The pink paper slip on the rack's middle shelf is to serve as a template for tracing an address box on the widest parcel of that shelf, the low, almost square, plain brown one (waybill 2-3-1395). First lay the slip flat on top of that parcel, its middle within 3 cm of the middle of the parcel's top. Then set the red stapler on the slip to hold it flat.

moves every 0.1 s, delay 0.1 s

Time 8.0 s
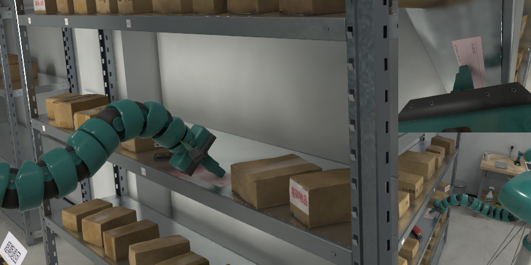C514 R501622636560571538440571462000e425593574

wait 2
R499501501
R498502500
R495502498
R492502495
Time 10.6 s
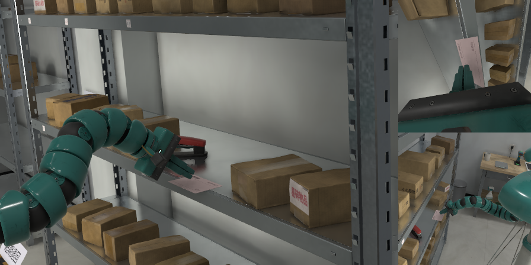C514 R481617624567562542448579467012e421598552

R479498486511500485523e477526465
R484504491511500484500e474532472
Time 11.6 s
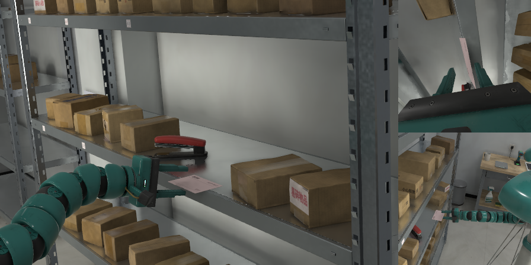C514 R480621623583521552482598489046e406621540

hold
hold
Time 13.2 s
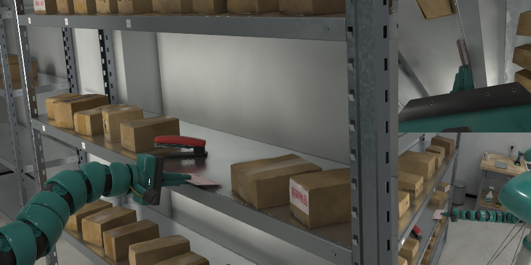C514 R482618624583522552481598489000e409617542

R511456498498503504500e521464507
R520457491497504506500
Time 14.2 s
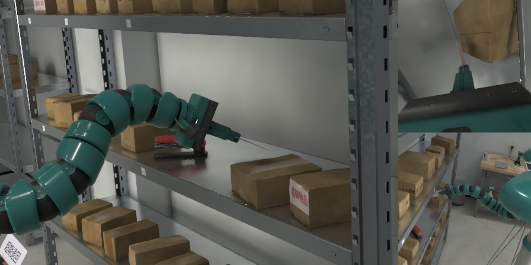C514 R513593605581548534456588482000e430590546

R528508481497504504500
R523509486498503502500
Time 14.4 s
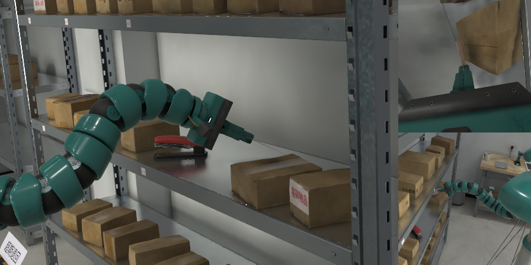C514 R519593600580552531452586482000e433588547

R516510490499502501500
R509507494
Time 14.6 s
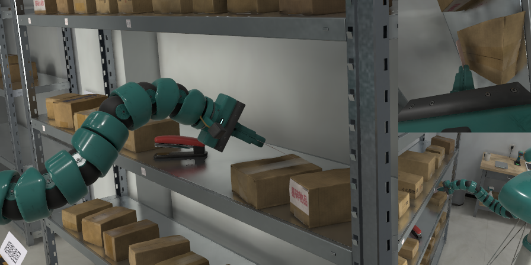C514 R524595596579554529449584482000e435587548

hold
hold
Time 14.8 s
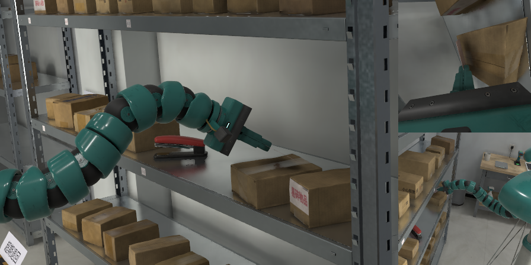C514 R527597595579554528449584482000e436588548

hold
R499504501
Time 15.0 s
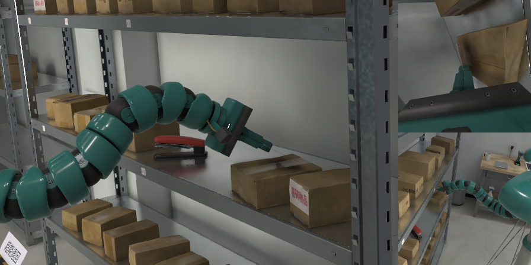C514 R527597595579554528449584482000e436588548

R500508501500501500518
R500507501
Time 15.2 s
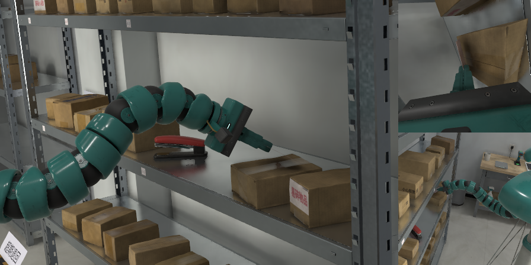C514 R527598595579554528449584482000e436589549

hold
hold
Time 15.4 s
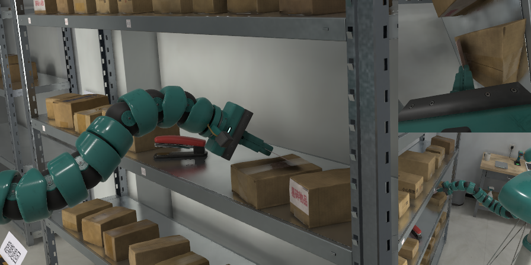C514 R527599595580554527449584483000e435589549

hold
hold
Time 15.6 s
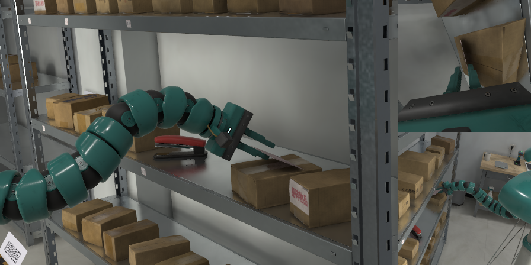C514 R527599595580554527449584483018e435589549

hold
R499501500
R498503500
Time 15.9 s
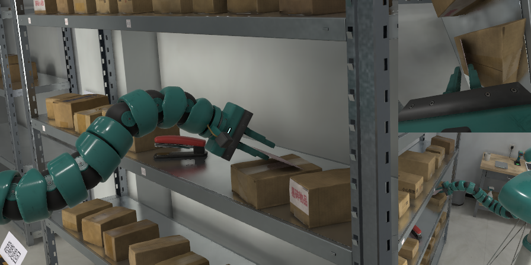C514 R527599595580554527449584483018e435589549

R495505499
R491507497
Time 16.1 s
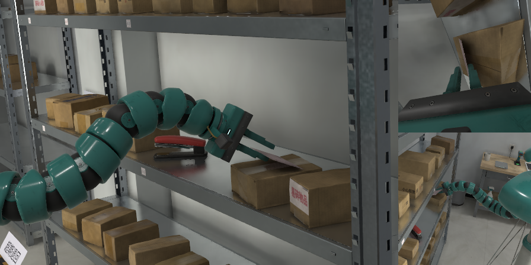C514 R527600595580554527449584483018e435590549

R489506496
R489504496
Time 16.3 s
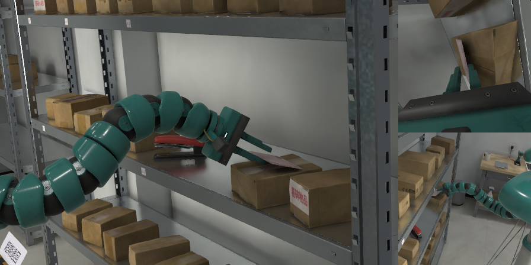C514 R525602594580554527449584482018e434591547

R488501497
R487500496
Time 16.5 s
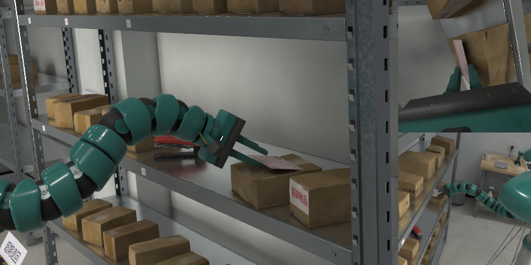C514 R522603593580554527449584483018e433592545

R491500497
hold
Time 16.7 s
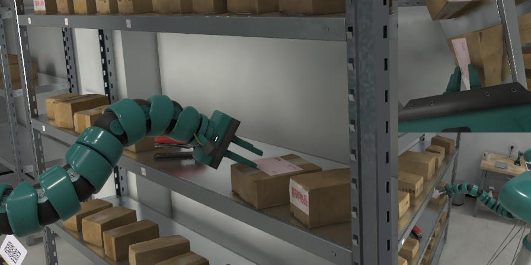C514 R520603592580554527449584483018e432593542

R499499501
hold
hold
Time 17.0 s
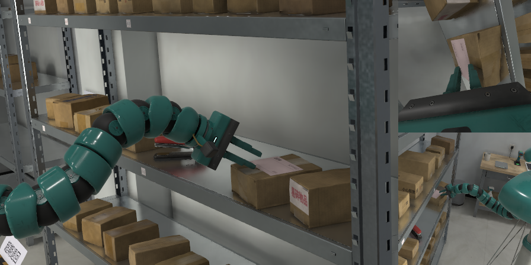C514 R520603592580554527449584483018e432593542

R493490501497498499503
R487482503495497498505
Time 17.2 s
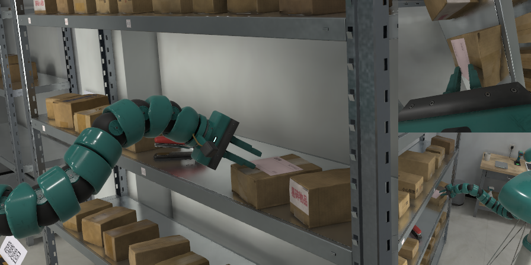C514 R519602592579554527449584482018e432593542

R481479512492494497500
R478484522488492496527
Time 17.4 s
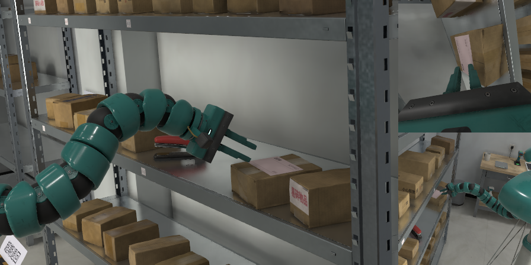C514 R515597594580554527452584475023e432590542

R477489531486490494500
R477494536485489494519
